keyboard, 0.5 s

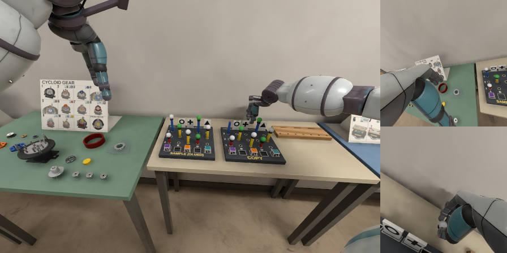R 377 476 783, -1 100 0, 7 0 100, 16, tips 21 38 153, 34 74 155, 9 76 154. L -249 144 419, 0 100 -1, 50 0 -86, 119, tips 22 14 152, 30 -130 154, 6 -130 154. Base. Camera 1351, 0 56 83, 100 0 0

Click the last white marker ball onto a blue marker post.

R> a69 r66 s45 x15 thumb 0 2 -1 index 0 -2 -1 middle 0 -2 -1
